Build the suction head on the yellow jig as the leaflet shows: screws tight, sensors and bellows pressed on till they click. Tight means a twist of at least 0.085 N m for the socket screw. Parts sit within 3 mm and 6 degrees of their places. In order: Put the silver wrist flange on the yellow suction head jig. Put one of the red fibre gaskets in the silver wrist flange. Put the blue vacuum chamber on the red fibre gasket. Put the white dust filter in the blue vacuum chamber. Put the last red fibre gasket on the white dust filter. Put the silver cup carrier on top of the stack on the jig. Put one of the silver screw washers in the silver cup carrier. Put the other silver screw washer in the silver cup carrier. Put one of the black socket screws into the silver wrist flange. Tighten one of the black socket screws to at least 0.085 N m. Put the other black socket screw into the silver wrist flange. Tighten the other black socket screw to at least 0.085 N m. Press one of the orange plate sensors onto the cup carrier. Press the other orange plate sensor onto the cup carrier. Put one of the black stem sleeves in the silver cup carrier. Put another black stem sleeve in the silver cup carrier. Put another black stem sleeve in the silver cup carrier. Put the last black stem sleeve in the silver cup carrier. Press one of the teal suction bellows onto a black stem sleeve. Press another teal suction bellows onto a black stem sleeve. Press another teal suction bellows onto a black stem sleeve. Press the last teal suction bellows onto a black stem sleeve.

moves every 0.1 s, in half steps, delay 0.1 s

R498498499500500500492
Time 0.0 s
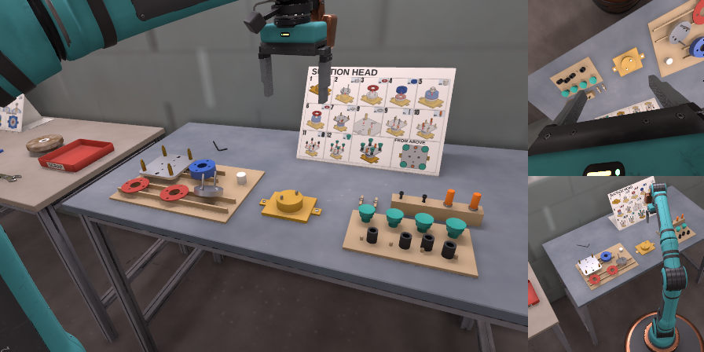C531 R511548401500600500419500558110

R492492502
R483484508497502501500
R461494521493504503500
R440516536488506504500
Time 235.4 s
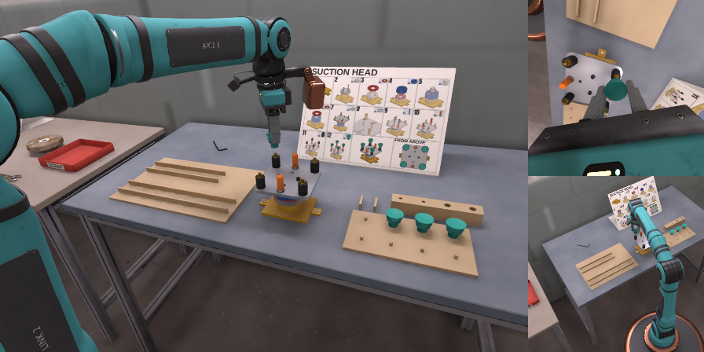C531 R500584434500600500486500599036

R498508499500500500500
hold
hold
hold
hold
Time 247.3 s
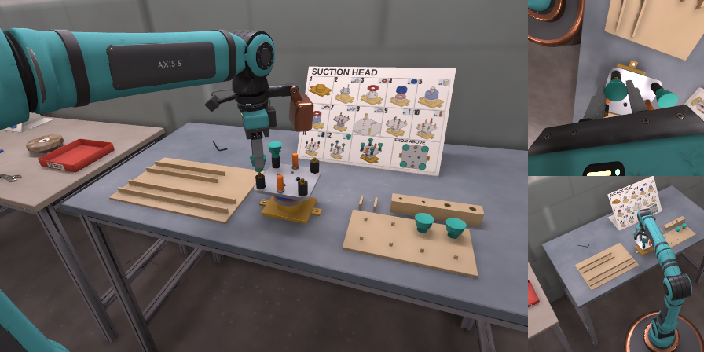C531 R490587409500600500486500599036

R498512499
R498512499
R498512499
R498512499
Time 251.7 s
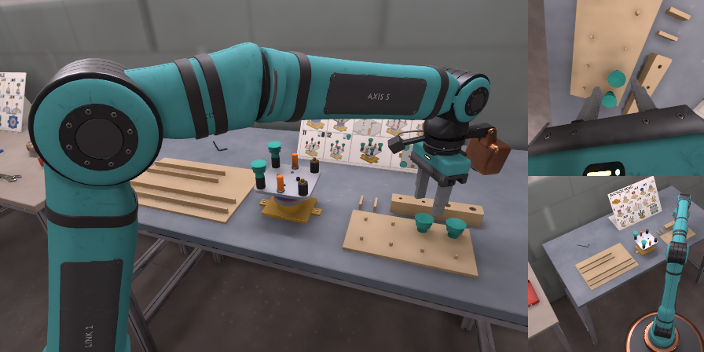C531 R578606385499600500486500599052

R497510501
hold
hold
hold
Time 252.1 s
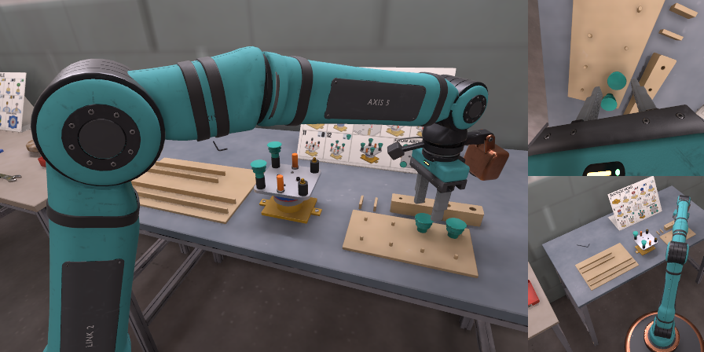C531 R578609385500600500486500599052

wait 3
R497496501
hold
hold
R497518501
R496538502
R496550502
R497544501
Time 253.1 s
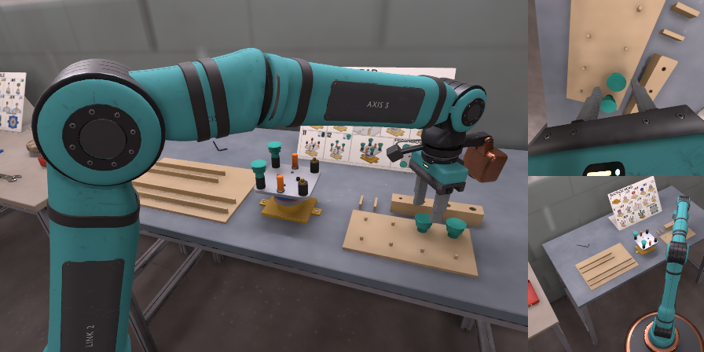C531 R578612386500600500486500599052

R497526498
hold
hold
hold
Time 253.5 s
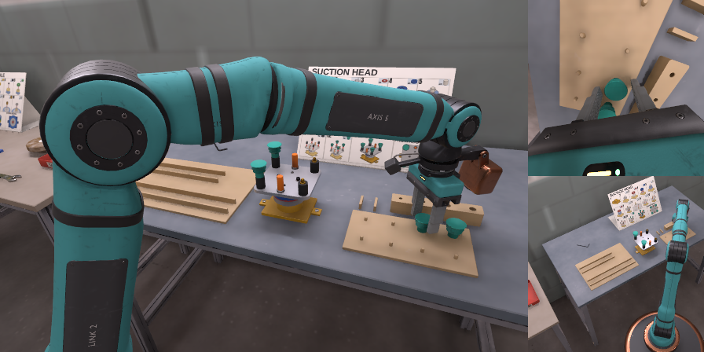C531 R578618386500600500486500599052

R497496501501500498460
R497496501500500500460
R497496501500500500460
R497498501500500500490
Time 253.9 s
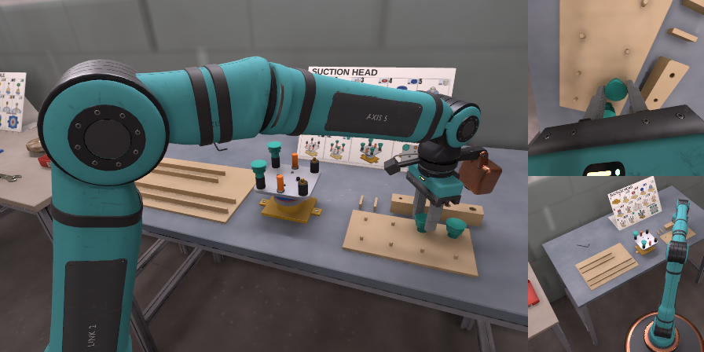C531 R578618386500600500486500599036

R498494499500500500490
R498476499500500500490
R497456501500500500490
R490432505501500498490
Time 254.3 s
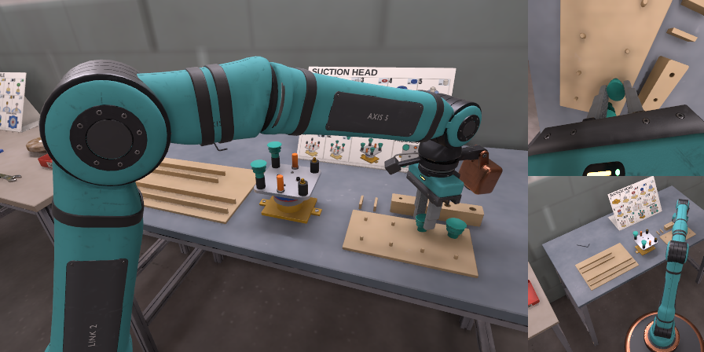C531 R578617386500600500486500599028

R478426512501500498490
R453420530500500500490
R427418549500500500490
R402418567500500500490
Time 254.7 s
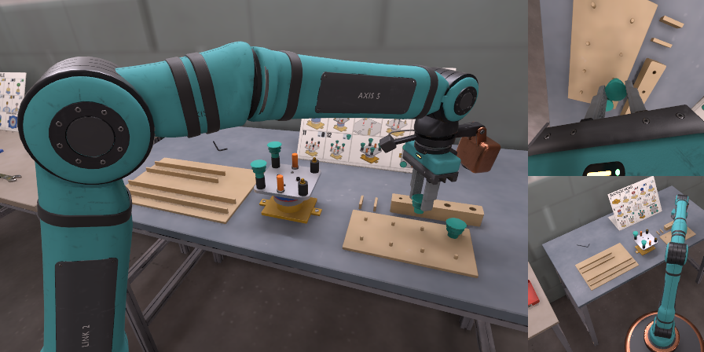C531 R573604389500600500486500599033

R386422578500500500490
R379430583500500500490
R375436585
R373438584
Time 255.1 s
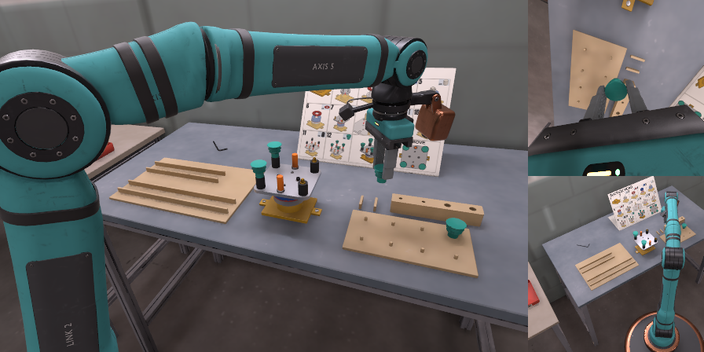C531 R555592402501600500486500599035

R373442584
R379450583
R389462577
R411480560
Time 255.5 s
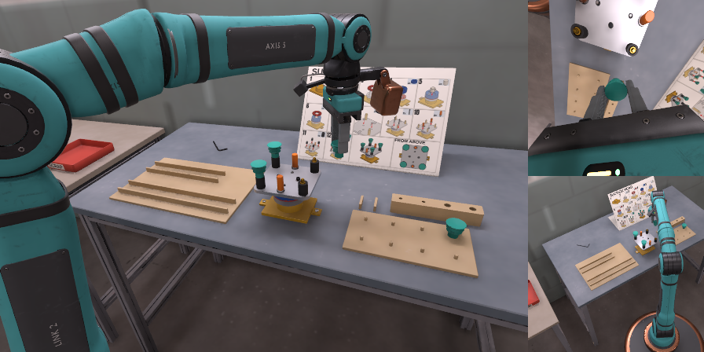C531 R534582416501600500486501599036

R436500543
R465518523
R483526508
R494522501
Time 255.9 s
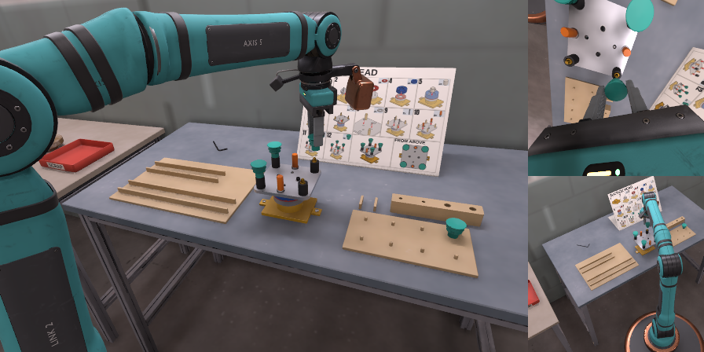C531 R524583424500600500486500599036

R497514498
R498506499
hold
hold
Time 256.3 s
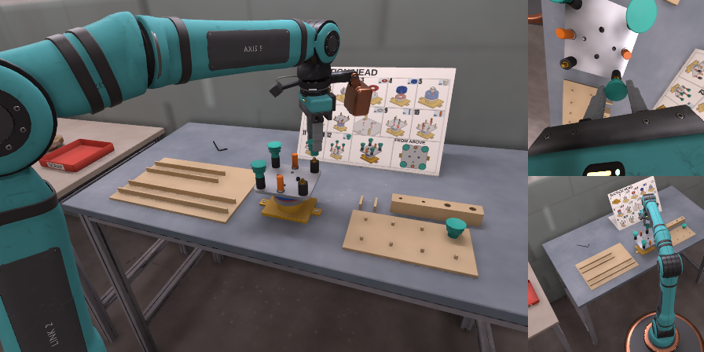C531 R524586424500600500486500599036

hold
R498498499
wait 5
R499498497
hold
hold
hold
R497502501
R497508501
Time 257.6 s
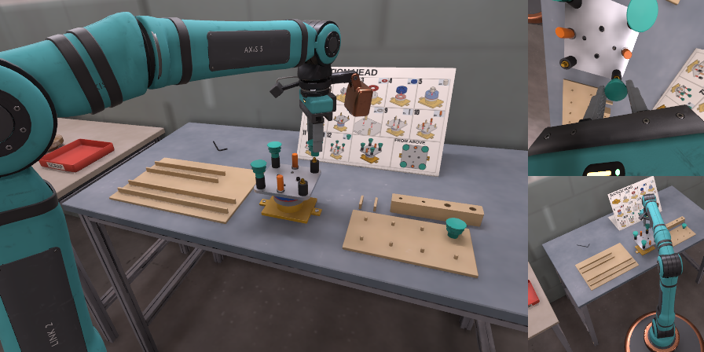C531 R524586423500600500486500599036

R497512501
R498512499
R497512498
R497512498
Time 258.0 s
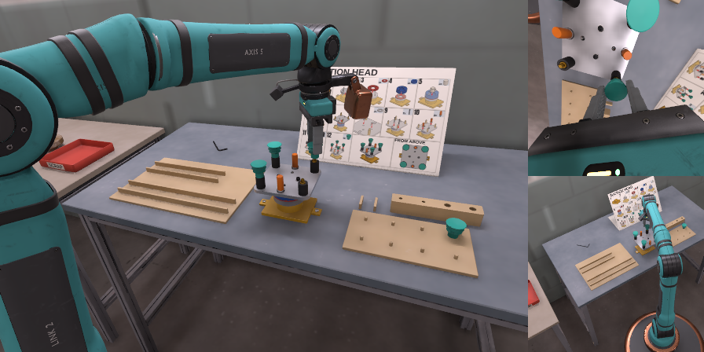C531 R524587424500600500486500599036

R497514498
R498516499
R498514499
R498516499
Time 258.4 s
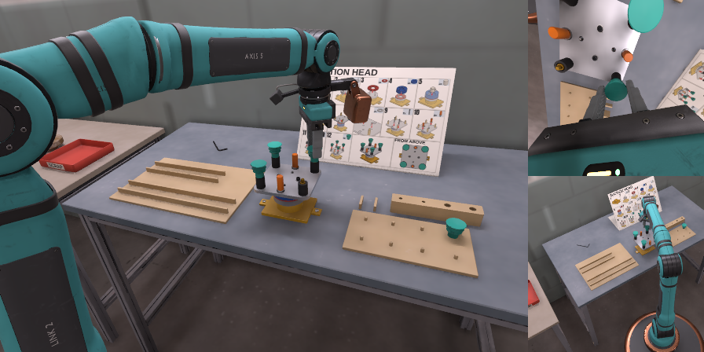C531 R524590424500600500486500599036

hold
hold
R498504499
R497496498
R497494498
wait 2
R498494496500500500516
